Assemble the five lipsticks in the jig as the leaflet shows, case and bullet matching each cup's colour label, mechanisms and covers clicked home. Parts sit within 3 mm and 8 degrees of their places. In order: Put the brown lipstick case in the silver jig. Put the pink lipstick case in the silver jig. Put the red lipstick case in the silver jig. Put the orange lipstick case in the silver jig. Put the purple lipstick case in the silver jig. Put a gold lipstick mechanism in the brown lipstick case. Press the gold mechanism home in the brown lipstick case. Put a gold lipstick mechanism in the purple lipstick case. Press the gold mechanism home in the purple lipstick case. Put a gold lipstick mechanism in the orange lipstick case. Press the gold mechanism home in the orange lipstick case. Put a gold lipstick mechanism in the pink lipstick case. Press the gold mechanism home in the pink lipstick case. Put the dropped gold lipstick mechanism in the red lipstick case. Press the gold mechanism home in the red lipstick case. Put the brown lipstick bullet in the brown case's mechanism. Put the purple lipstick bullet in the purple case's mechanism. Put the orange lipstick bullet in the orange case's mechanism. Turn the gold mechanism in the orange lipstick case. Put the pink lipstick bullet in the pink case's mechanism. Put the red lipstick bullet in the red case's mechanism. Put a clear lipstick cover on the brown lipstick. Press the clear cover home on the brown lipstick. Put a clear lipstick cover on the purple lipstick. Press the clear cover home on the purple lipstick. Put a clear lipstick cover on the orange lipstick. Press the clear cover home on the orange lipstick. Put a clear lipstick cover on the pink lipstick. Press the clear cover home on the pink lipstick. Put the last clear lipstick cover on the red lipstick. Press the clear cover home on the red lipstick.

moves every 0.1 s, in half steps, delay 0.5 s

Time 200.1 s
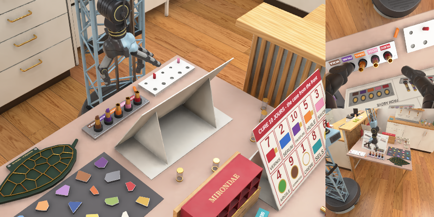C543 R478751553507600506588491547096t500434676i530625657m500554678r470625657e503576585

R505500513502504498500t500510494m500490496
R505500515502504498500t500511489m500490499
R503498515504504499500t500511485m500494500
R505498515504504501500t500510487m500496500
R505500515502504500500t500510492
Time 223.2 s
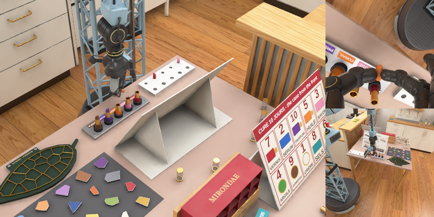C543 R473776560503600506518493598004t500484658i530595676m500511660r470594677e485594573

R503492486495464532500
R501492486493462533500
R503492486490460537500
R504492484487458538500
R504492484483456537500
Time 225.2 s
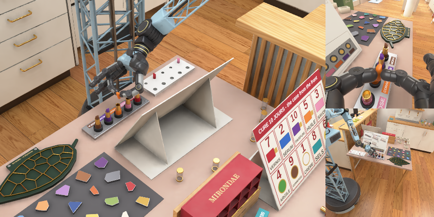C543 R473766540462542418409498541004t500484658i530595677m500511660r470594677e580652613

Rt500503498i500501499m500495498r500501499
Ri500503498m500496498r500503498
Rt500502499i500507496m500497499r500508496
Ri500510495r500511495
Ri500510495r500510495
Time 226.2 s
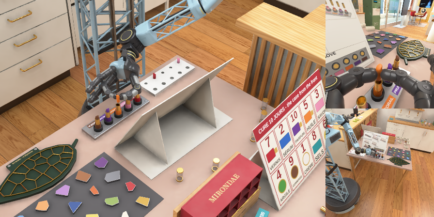C543 R473767537486523404401498514004t500484658i530603672m500511660r470603672e576684617

hold
hold
R500500500
R500502500
R500506500
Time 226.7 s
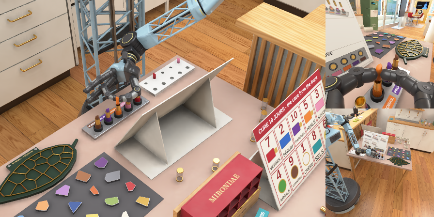C543 R472769536483520404401499517004t500484658i530609669m500511660r470609669e576685617

R500508500
R500510500
R500512500
R500514500
R500510500
hold
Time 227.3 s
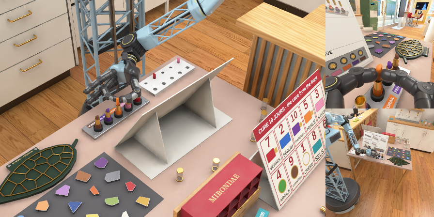C543 R472770536483520404402499517004t500484658i530609668m500511660r470609669e576685617

hold
hold
Rt500501500m500498499
R500500500500498500500t500501500m500499500
Rt500499500m500501500
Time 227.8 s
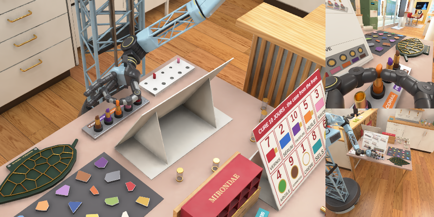C543 R472772536483520403402499517004t500484658i530609668m500511660r470609669e575687618

R500498500500500500500
Rt500498500m500502500
R500498500t500497500i500504497m500505500r500504497
Rt500494500i500509493m500507500r500510493
R500498500t500496500i500511492r500511492
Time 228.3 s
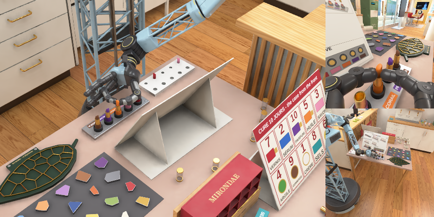C543 R472772536484520403401499517004t500484658i530609668m500511660r470609669e575688618

Ri500509493r500510493
Ri500506495r500507495
R500496500i500504497
R500474500t500497500i500503498m500504500r500501498
R500452500502502498500i500502499r500502498
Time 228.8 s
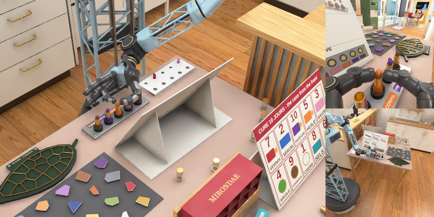C543 R472772536483520403401499517014t500479658i530615664m500517660r470615664e575687618

R502440498515512497500r500503497e536426514
R503440497526522496500e551402530
R504450499528524494500r500504496e543384518
R502462500524522495500
R498480500515514497500i500501499r500504496
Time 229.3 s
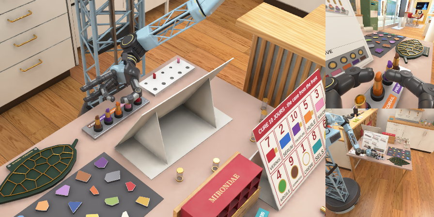C543 R472769536483520403401499517020t500477658i530625657m500521660r470622660e575686618

Rr500503497
R500500500502502500500
Ri500502498
hold
Rr500505496
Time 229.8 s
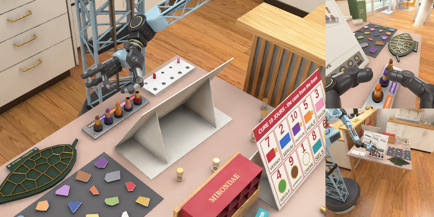C543 R473757536470538413405499532024t500475658i530624658m500523661r470622660e584663620

Rt500492508m500508507
Rt500474518m500528518
Rt500450520m500546519r500501499
Rt500445511m500552510
Rt500459502
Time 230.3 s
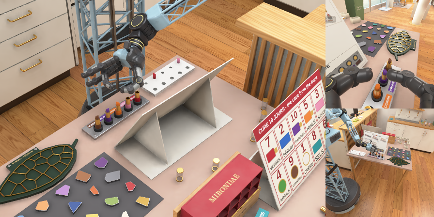C543 R473757536468540414406498534024t500475658i530623659m500523661r470621660e584659619

Rt500475497m500523497
Rt500488497
Rt500494498
R500498500500502500500t500500499i500502498m500499499
R500496500502510498500t500504499m500495499
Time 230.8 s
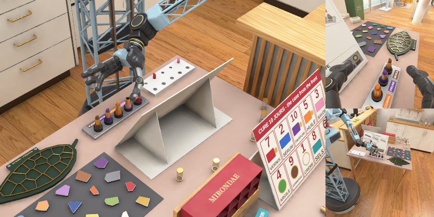C543 R473757536468540414406498534126t500425680i530623659m500575681r470625656e584659619

R502492500504518499500t500507500m500491500
R504490499507526497500t500509500m500490500
R504490499511530496500t500510500m500490500
R505490497514532493500t500509500m500490500
R503490497517534489500t500507499m500490500
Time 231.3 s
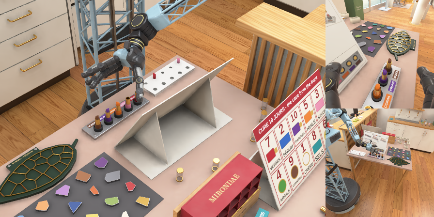C543 R472756536468540414406498535152t500409676i530623659m500588678r470625656e584659619

R503490497519536488500t500506499m500489500
R503490497522538484500t500506499m500489500
R503490495523542481500t500507500m500489500
R501488494524544477500t500508500m500489500
R501490494524544475500t500509500m500488500
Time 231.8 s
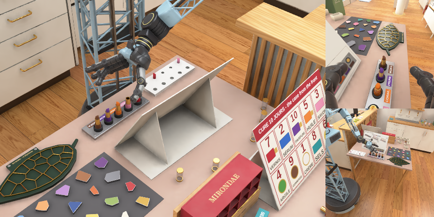C543 R473754536450548427417498556126t500423677i530622659m500572678r470625657e585644620

R499488494523546470500t500509500m500488500
R499490494520548468500t500509500m500488500
R497490493518550465500t500509500m500488500e428442437
R497492495516552465500t500510500m500488500e419446433
R495492495512552464500t500510500m500489500
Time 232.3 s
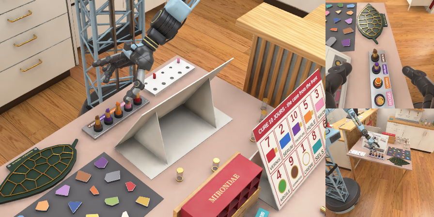C543 R473752536439568458441497581100t500432676i530622659m500556678r470625657e580625616

R495494497508554463500t500509500m500489500
R495494497504556462500t500510500m500488500
R495496497500556463500t500511500m500489500
R493496496497556467500t500512500m500495500
R494496499494556470500t500512500m500496500
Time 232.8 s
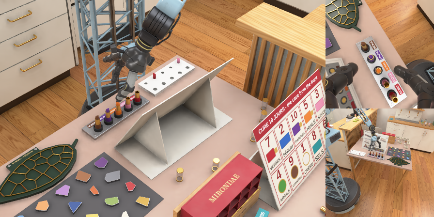C543 R473751535451587494479495598070t500445676i530622659m500538678r470625657e566611603

R496498501494556472500t500512500
R496500501491558475500t500512500m500498500
R496500501490558479500
R497500503491558486500t500502499i500501499m500494498r500498502e456480486
R497500503494556490500t500502500i500503498m500499500r500499500
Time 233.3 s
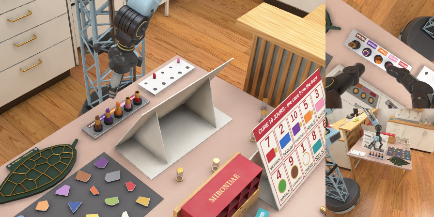C543 R473750535481598511526495596041t500459676i530622659m500524678r470625657e544602590

R498502502495556493500t500504500
R498504502497556495500t500502500i500502498m500499500
R500504502498554498500t500505499i500496503m500494498r500500499
R500504502500552498500t500502500i500501499m500501500r500505496
R500508500500550498500t500502500r500503497
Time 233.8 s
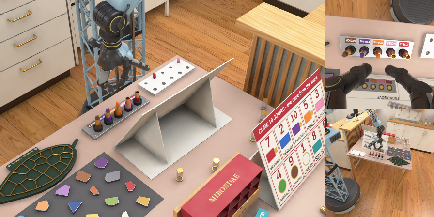C543 R473750535502600507569494572025t500471676i530622660m500520677r470625657e530596584

R500510500500550500500r500503497
R500512502500550500500r500505496
R502512502500548500500r500505496
R500514502500546500500
R500514500500544500500r500505496
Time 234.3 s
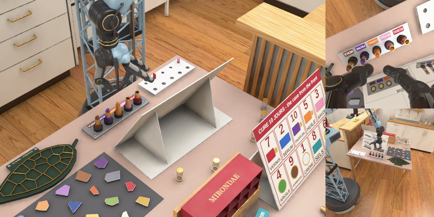C543 R472751536507600502595492531019t500475676i530622659m500518677r470619662e529596583

R500516500500542498500
R502516502500540498500
R500518502500538500500
R500518502498536500500
R502518502498532500500
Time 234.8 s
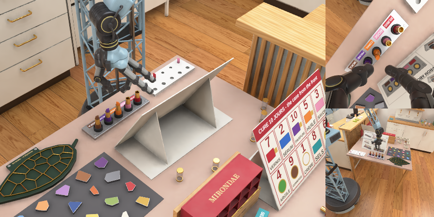C543 R472754536508600499599492488021t500476676i530624657m500521678r470623659e532600583

R500518500500532500500
R500518500500530500500
R502516500500526500500
R500514502500520500500
R500512500500514500500
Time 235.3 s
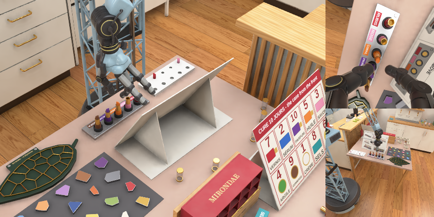C543 R473758536508600496589491455021t500476676i530624657m500521678r470623658e533603582

R500508500
R500504500
R500502500498500500500
hold
hold
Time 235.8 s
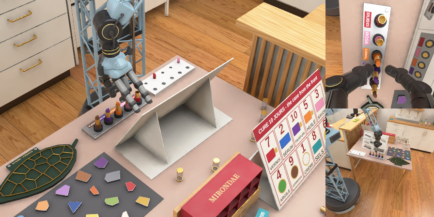C543 R473763536507600495576492436021t500476676i530624657m500521678r470623658e533607581

hold
R498508500500510500500m500499500r500501499
R498518500500520500500t500503499i500497503m500495498r500499500
R498524500500522500500t500501500i500501500m500499500r500501499
R500526502500516500500t500504500m500497500
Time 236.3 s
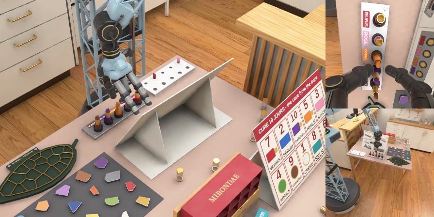C543 R473764536507600494575491434021t500476676i530624657m500521678r470623658e533607580

R500520502500510500500t500504500i500501499m500498501
R500514500m500497501
R498506500t500504500m500496500r500503497
Rt500504500
R500500500t500501500
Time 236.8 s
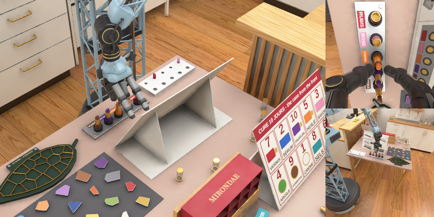C543 R472767536506600493566491426018t500477675i530625657m500518677r470620661e533610579

Rt500502499i500500499m500494498r500501499
Rt500505498i500496503m500490496r500498502
Rt500506497i500493506m500489495r500494505
Rt500507497i500493505m500489496r500492506
Ri500495504r500492506
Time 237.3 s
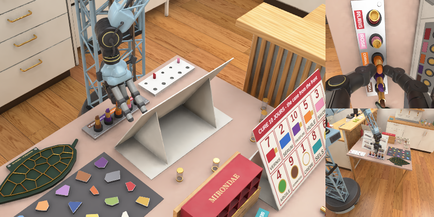C543 R472770536506600493564491424010t500482676i530623659m500515678r470622660e533612578

R500500500500494500500i500495503r500494504
R500500500500482500500i500494504r500498501
R500500500500466500500
R498500500500450500500i500494503m500490496r500502499
R498500500500434500500
